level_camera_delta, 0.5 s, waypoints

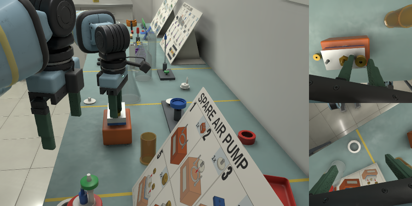R -171 287 469, 0 100 0, 15 0 99, 110. L -105 387 718, 0 100 -1, -17 -1 -98, 31. Base. Camera 494, 1 45 89, 100 -2 0

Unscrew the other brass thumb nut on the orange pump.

R500500500 L500500500500489500469
